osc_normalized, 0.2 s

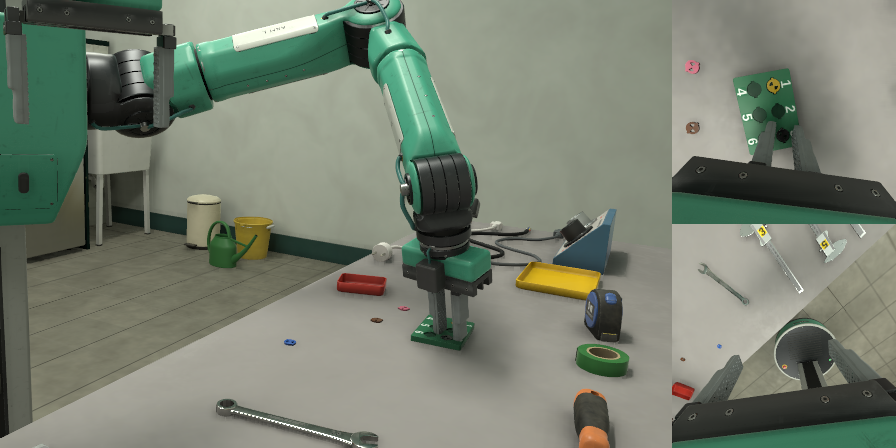R 526 107 297, 0 0 -100, 0 -100 0, 110. L 521 565 22, -7 25 -96, 96 28 0, 21. Camera 1143 0 326, -84 50 -20, 50 86 6

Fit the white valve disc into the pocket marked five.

[0.000, 0.000, 0.000, 0.000, 0.000, 0.000, -1.00, -0.028, 0.030, 0.097, -0.003, 0.004, 0.042, 0.54]
